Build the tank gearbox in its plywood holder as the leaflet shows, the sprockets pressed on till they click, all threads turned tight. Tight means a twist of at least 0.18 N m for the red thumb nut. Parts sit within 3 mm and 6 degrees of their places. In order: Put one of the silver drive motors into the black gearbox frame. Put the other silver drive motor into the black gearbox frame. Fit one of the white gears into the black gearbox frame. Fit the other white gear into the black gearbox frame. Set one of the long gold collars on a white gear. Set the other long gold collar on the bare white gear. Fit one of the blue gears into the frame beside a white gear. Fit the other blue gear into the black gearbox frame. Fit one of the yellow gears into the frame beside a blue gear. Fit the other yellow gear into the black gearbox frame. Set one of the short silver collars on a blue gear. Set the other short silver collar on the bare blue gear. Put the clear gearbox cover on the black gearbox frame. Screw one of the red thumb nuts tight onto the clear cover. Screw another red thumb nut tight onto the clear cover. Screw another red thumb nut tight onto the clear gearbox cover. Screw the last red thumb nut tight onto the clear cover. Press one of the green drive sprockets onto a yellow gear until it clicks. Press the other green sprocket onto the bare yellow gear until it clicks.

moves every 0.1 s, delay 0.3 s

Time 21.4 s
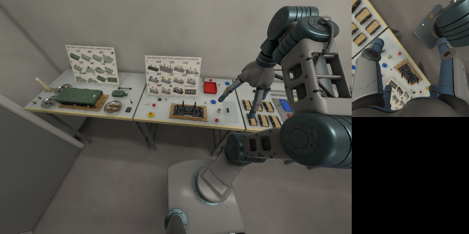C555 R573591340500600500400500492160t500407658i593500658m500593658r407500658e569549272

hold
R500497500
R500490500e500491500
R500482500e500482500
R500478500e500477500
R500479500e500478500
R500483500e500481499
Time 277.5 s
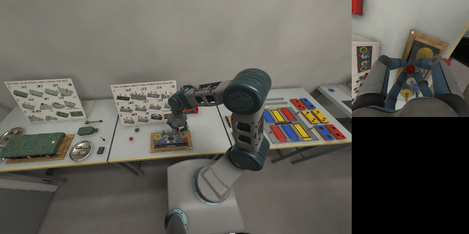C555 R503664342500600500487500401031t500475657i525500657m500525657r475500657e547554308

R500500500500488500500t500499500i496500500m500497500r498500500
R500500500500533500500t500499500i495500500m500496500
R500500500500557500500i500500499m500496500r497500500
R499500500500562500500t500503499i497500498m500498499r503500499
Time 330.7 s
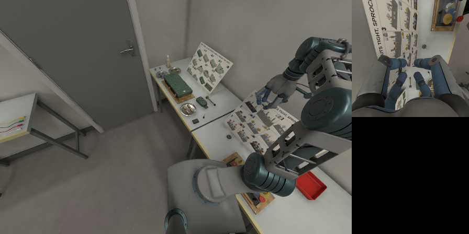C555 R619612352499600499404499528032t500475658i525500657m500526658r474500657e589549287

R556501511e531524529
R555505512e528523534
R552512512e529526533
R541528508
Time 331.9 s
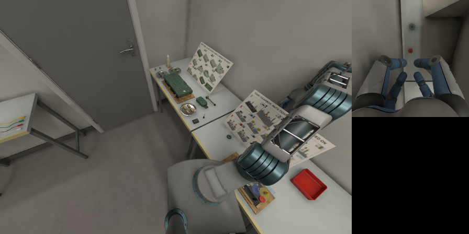C555 R666644361499600500404499528032t500475658i525500657m500526657r474500657e616570312

R500540500
R499528500
R499519500
R500510500
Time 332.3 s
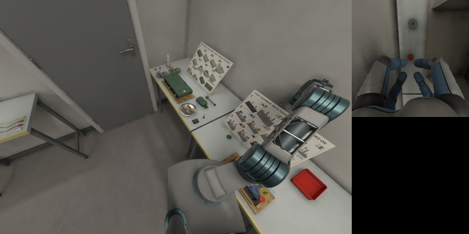C555 R666667361499600500404500528032t500475658i525500657m500526658r474500657e619576315

hold
hold
hold
R499507501
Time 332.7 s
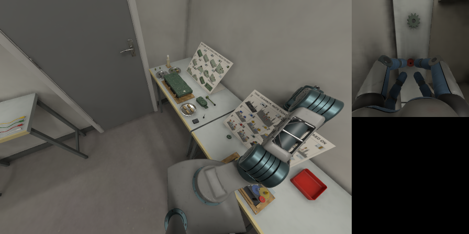C555 R666674361500600500404500528032t500475658i525500657m500526657r474500657e620578315

R498515501
R498520501
R499519500
R499516499
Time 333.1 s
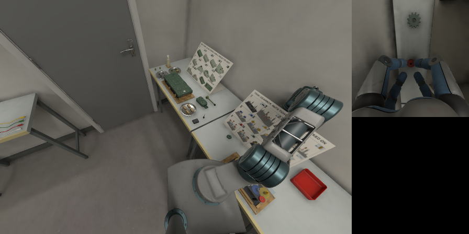C555 R666677362500600500404500528032t500475658i525500657m500526657r474500657e620579316

R500511500t500505500i496500500m500495500r504500500
R500506500
Rt500506500m500495500
Rt500505500i496500500m500495500r504500500
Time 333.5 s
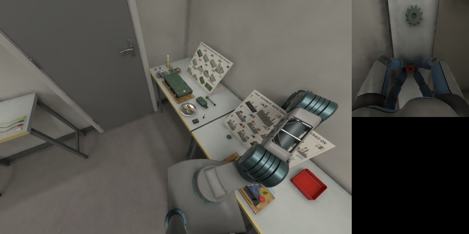C555 R665683361500600500404500528030t500476658i525500657m500525658r475500657e621582318

Rt500505500i496500501m500495500r504500501
Rt500500499m500500499r504500500
Rt500503499i499500500m500497499r501500500
Rt500506498i495500497m500492497r505500497
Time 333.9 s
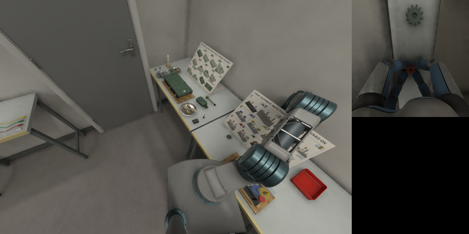C555 R666683362500600500404500528021t500481658i521500657m500521658r479500658e621582318

Rt500509497i490500495m500487495r510500495
Rt500510496i488500494m500485494r512500494
R499500500t500509495m500486493
R499493500
R500484500
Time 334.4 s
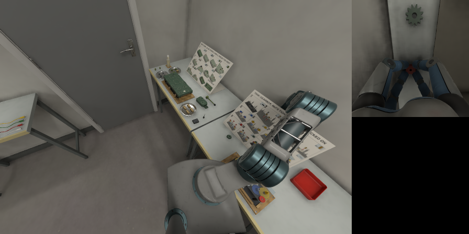C555 R666683362500600500404500528019t500482658i519500657m500520658r480500657e621582318

R500470500
R500458500e493483490
R500449500e492482489
R500445499
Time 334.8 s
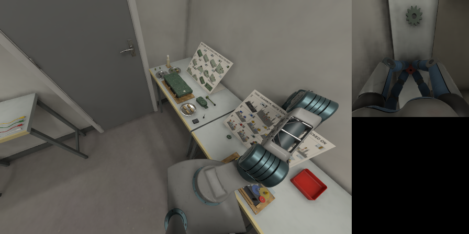C555 R665679361500600500404500528019t500482657i519500657m500520658r481500657e620579316

R500443501
R499442501
R500442500
R500443500
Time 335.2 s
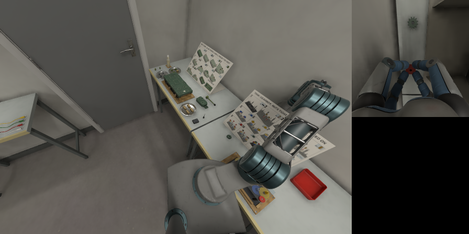C555 R666658361500600500404500528019t500482657i519500657m500520658r481500657e616571312

R500444500
R500443500
R498443499
R493447497
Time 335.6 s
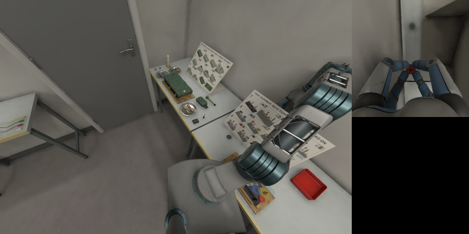C555 R665633362500600500404500528019t500482657i519500657m500520658r481500657e613566311

R478463489
R464482479
R455499473
R452511473e465470454
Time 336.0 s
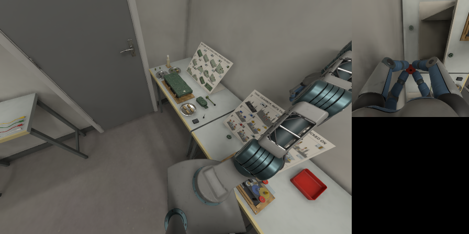C555 R663611360500600501404500528019t500482657i519500657m500520658r481500657e610564312

R451517474e468478455
R451517474499498501500e470484459
R449518482499491501500e473488466
R447518491499483501500
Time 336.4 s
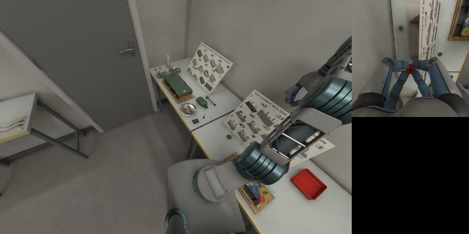C555 R645612350501600500404500528019t500482657i519500657m500520658r481500657e595551293

R446518500500474501500
R446517507500468501500
R446517511500465501500
R447517512499464501500t500508497i488500494
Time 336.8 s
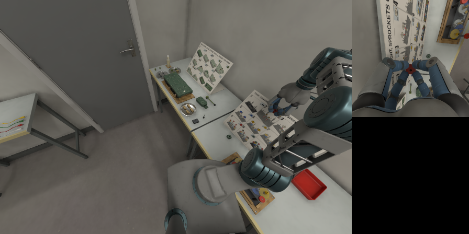C555 R623619343501600500401501511019t500482657i519500657m500520658r481500657e585547281

R447517512500464500500
R447517512500464500500
R446516512500465501500
R447516512500465501500
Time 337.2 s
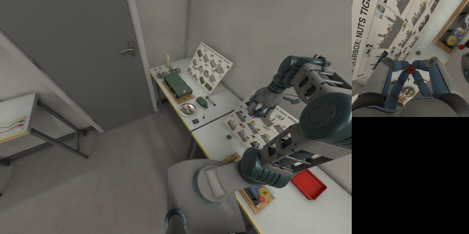C555 R601626347500600500408500461019t500482658i519500657m500520658r481500657e580546280

R447517512500465501500
R447517512500465501500
R447517512500464501500
R447517512500465500500
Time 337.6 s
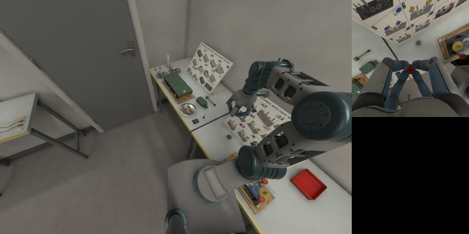C555 R579633352501600500439500421019t500482658i519500657m500520658r481500657e578546285

R448520512500467500500
R453524511500471501500
R468529507500482501500
R484530503
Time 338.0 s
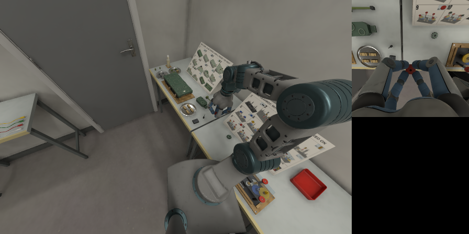C555 R556641357501600499486500401019t500482658i519500657m500520658r481500657e572547295

R495520501
hold
hold
hold
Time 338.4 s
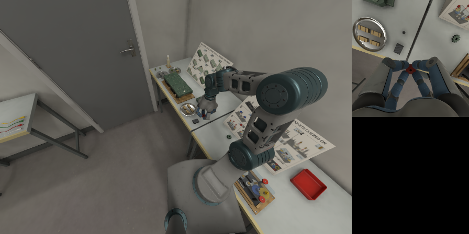C555 R544653359501600499509499400019t500482658i519500657m500520658r481500657e567548304

hold
B499500497
B495500489
B489500476
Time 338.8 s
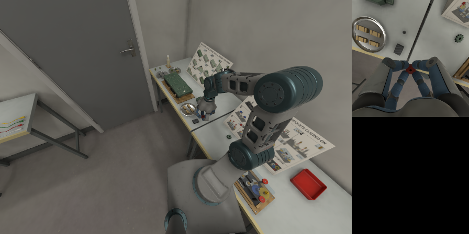C555 R544653360500600499508499400019t500482658i519500657m500520658r481500657e567548304

R501499499 B483501463
B479501452
R501500500 B475501444
R501500500 B471502437
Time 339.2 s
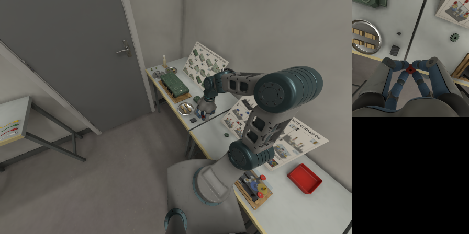C555 R544653360500600499508499400019t500482658i519500657m500520658r481500657e567548304

B468502430
B466502427
B465502426
B466502425
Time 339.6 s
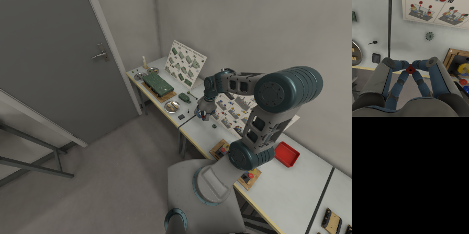C555 R545653360500600499508499400019t500482658i519500657m500520658r481500657e567548304

B467502427
B469502432
B472502439
B476502448
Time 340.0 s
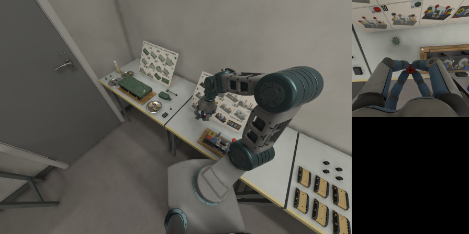C555 R545653360500600499508499400019t500482658i519500657m500520658r481500657e567548304

B480501458
B485501470
R499500500 B491501481
B497501492
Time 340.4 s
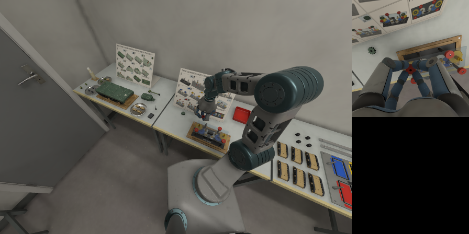C555 R545653360500600500508500400019t500482658i519500657m500520658r481500657e566548306

R498501501
hold
R500500500
hold
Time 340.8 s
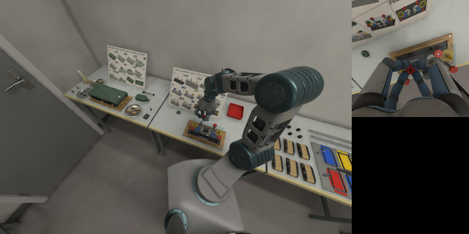C555 R545653360500600500508500400019t500482658i519500657m500520658r481500657e567548304

hold
hold
R500505499 B500500500
R501511497
R501513497501500500500
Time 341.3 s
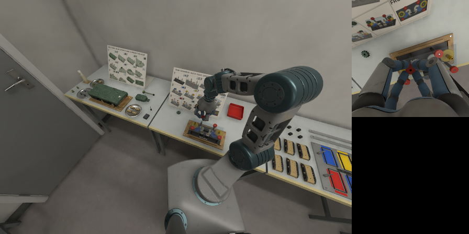C555 R544653360500600499508499400019t500482658i519500657m500520658r481500657e567548304

R501512498
R500509500
R500507501
R500505500
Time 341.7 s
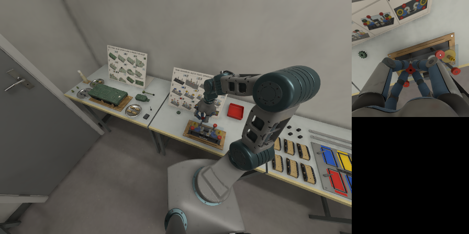C555 R545657359500600500508500400019t500482658i519500657m500520658r481500657e566549306

hold
R500501500
hold
hold
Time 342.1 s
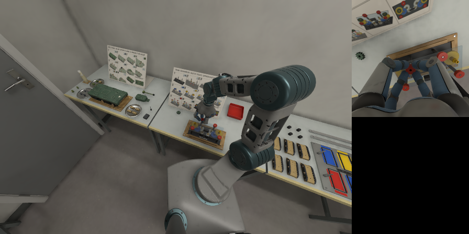C555 R545660359500600500508500400019t500482658i519500657m500520658r481500657e566549307

hold
R500500500
R500501500
R500502501
R500504500
R500505500
R500506500
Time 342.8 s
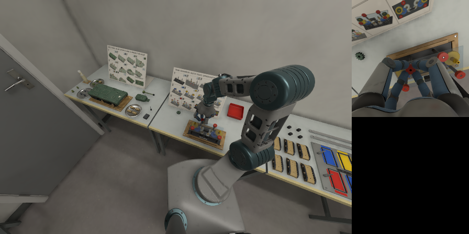C555 R545661359500600500508500400019t500482658i519500657m500520658r481500657e565549307

R500506500
R500506500
R500504500
R500500500m500488494
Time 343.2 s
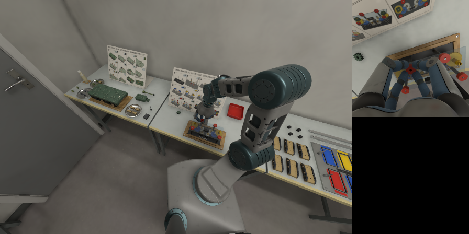C555 R545663359500600500508500400019t500482658i519500657m500520658r481500657e565550309

hold
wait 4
R500500500500525500500
R500500500500550500500
R499500500500561500500
